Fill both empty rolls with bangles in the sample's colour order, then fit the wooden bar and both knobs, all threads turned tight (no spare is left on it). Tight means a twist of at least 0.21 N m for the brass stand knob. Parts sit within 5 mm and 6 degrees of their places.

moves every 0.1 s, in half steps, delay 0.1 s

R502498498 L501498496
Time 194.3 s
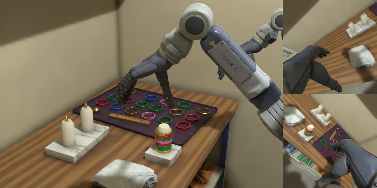C523 R579610541500600500405500532096t515488623i521606624m504606625r487607622l472604602e649620522 L499592452500600500595500468096t515512623i521394624m504394625r487393622l472396602e577594434

Rm500498500
Ri498500500m500481499r500489501l500498501
Ri496500500m500456485r500458494l502476507 L502500498
Ri495500500m502445462r502437467l506446496
Rm502459456r503449447l507439468
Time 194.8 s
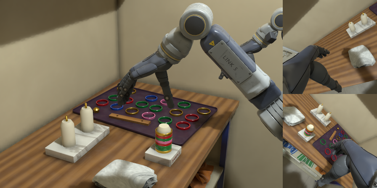C523 R579610541500600500405500532086t515488623i518605624m504572617r487577620l473589608e649620522 L499592452500600500595500468096t515512623i521394624m504394625r487393622l472396602e577594434

Ri498500500m502482469r502477457l505461455
Rl501489465
Rm500499494r500500496l500500486
Rm500500495r500500498l501500496
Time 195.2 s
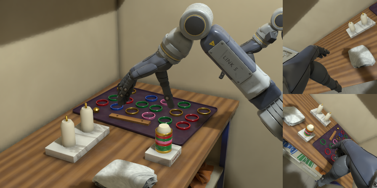C523 R579610541500600500405500532071t515488623i516605624m506543578r490539571l478538564e649620522 L499592452500600500595500468096t515512623i521394624m504394625r487393622l472396602e577594434

R501494496r500500498l501500498 L501494496
R501486496m500500499r500500498l501500498e500488500 L501484496e500486500
R501472496r500500498e500474498 L501472496e500474500
R502460498r500500498l500500499e500462498 L502462498e500462500
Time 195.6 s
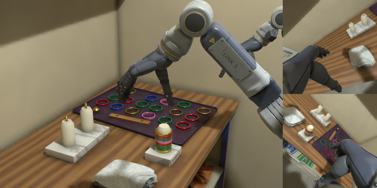C523 R579608541500600500405500532072t515488623i515605624m506543574r490539568l479538561e648618522 L499589452500600500595500468096t515512623i521394624m504394625r487393622l472396602e577592434

R502452498e498454500 L501452496e500454500
R502444498r500501499l500501499e499448504 L502444498e498448500
R501444496r500501499e497450504 L502446498e496450499
R501454496e498456502 L501454496e498456500
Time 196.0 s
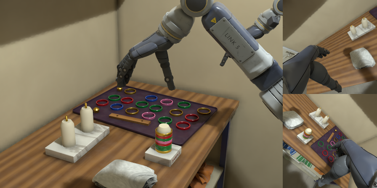C523 R579597541500600500405500532072t515488623i515605624m506543575r490540567l479539560e648608522 L499578452500600500595500468096t515512623i521394624m504394625r487393622l472396602e577582434

R501462496e500464500 L501462496e500462500
R502464498e500466498 L502466498e500466500
R502458498e500462500 L502460498e500462500
R502458498e500460500 L501458496e500460500
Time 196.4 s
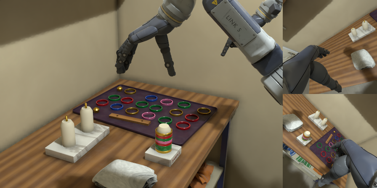C523 R579588541500600500405500532072t515488623i515605624m506543575r490540566l479539560e648599522 L499570452500600500595500468096t515512623i521394624m504394625r487393622l472396602e577573434

R501460496e500462500 L501460496e500462500
R501460496e500464500 L502460498e500462500
R501462496e500464500 L502462498e500464500
R502462498e500466500 L501464496e500466500
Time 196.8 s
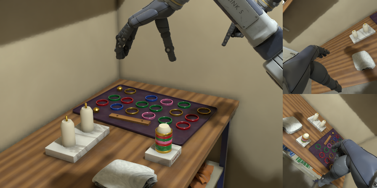C523 R579580541500600500405500532072t515488623i515605624m506543575r490540566l479539560e648590522 L499561452500600500595500468096t515512623i521394624m504394625r487393622l472396602e577564434

R502464498e500466498 L501466496e500466500
R501472496e501472496 L501472496e504470501
R501484496e501484496 L501484496e504482501
hold
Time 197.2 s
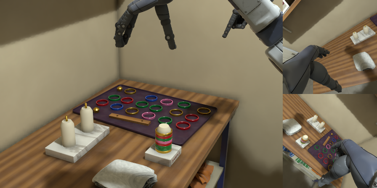C523 R579573541500600500405500532072t515488623i515605624m506543575r490540566l479539560e649583522 L499554452500600500595500468096t515512623i521394624m504394625r487393622l472396602e577557434

hold
hold
hold
hold
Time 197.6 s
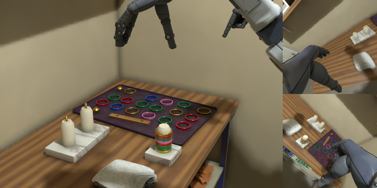C523 R579573541500600500405500532072t515488623i515605624m506543575r490540566l479539560e649582522 L499554452500600500595500468096t515512623i521394624m504394625r487393622l472396602e577556434

hold
B500498502
B501495505
B502493508
L502498502 B502492509
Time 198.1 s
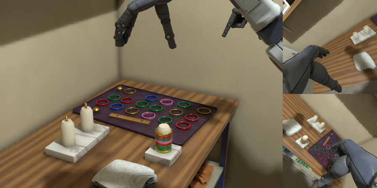C523 R578573541500600500405500531072t515488623i515605624m506543575r490540566l479539560e648582523 L499554452500600500595500469096t515512623i521394624m504394625r487393622l472396602e577556435

B502491510
B502491510
B502492509
B502493508
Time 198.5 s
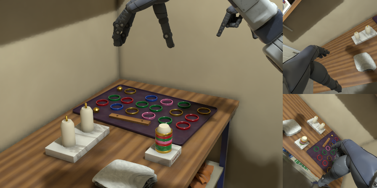C523 R574573544500600500404500528072t515488623i515605624m506543575r490540566l479539560e645582528 L498554453500600500596500472096t515512623i521394624m504394625r487393622l472396602e576556437

B501495506
hold
hold
hold
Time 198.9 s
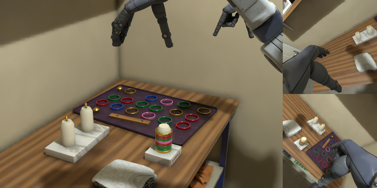C523 R572573546500600500404500526072t515488623i515605624m506543575r490540566l479539560e643582530 L497554453500600500596500473096t515512623i521394624m504394625r487393622l472396602e576556439

hold
hold
hold
hold
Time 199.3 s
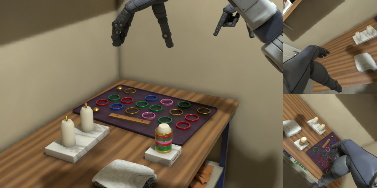C523 R572573545500600500404500527072t515488623i515605624m506543575r490540566l479539560e643582530 L497554453500600500596500473096t515512623i521394624m504394625r487393622l472396602e576556439

hold
hold
hold
hold
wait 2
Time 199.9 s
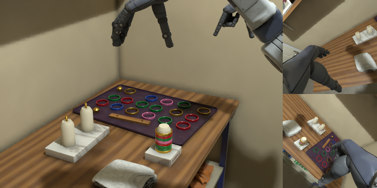C523 R572573545500600500404500527072t515488623i515605624m506543575r490540566l479539560e643582530 L497554453500600500596500473096t515512623i521394624m504394625r487393622l472396602e576556439

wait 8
B504500504
B514502514
B525504525
B530504530
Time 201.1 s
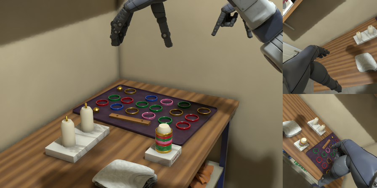C523 R569573545499600500403500525072t515488623i515605624m506543575r490540566l479539560e638582531 L496553451500600500597500475096t515512623i521394624m504394625r487393622l472396602e573556438

B526503527
B515502516
B507497511
B506489522
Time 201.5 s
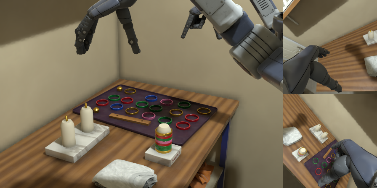C523 R543574542501600500401501517072t515488623i515606624m506543575r490540566l479539560e618582534 L477556443501600500598499482096t515512623i521394624m504394625r487393622l472396602e560556436

B511480539
B515475550
B517475552
B515479543
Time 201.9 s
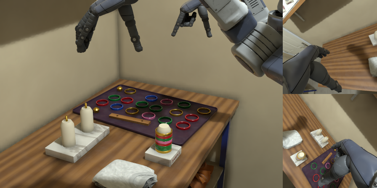C523 R532572543499600500400499507072t515488623i515606624m506543575r490540566l479539560e602582542 L477553437499600500600501493096t515512623i521394624m504394625r487393622l472396602e555556440

B509487526
hold
hold
hold
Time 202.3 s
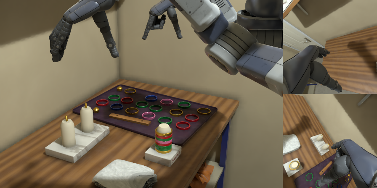C523 R513574544501600500400501498072t515488623i515606624m506543575r490540566l479539560e587582549 L467555434501600500600499502096t515512623i521394624m504394625r487393622l472396602e549556442

hold
hold
hold
hold
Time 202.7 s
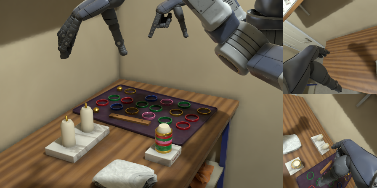C523 R516573542500600500400500498072t515488623i515606624m506543575r490540566l479539560e588582548 L470554433500600500600500501096t515512623i521394624m504394625r487393622l472396602e550556442

hold
hold
hold
R496520519497514504500t500507502i500493502
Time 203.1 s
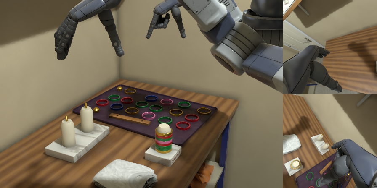C523 R516573543500600500400500498072t515488623i515606624m506543575r490540566l479539560e588582548 L470554433500600500600500501096t515512623i521394624m504394625r487393622l472396602e550556442

R487542540493528509500t500512501i500489501
R486550548493532511500t500511501i500489501
R492548547493532511500t500511500i500489500 L502500498
R496548545494534513500t500503500i500495500
